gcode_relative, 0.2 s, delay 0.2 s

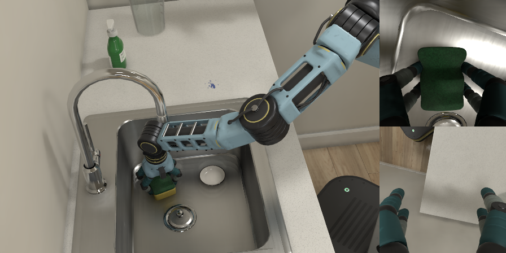R 567 -21 1119, 0 0 -100, 50 87 0, 112, tips 19 -66 131, 19 66 131, -19 66 131, -19 -66 131. L 432 561 751, 14 -9 -99, -46 -89 2, 50, tips 18 32 131, 19 -34 131, -19 -34 131, -19 33 131. Camera -325 1186 1913, 50 -51 -70, -76 -64 -8

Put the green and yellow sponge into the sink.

T2 G91 G1 X0.0 Y0.0 Z0.0 A0.0 B0.0 C0.0 S71.9
T2 M100 (thumb) 0.0 1.6 0.0
T2 M100 (index) 0.0 -1.4 0.0
T2 M100 (middle) 0.0 -0.3 0.0
T2 M100 (ring) 0.0 0.7 0.0
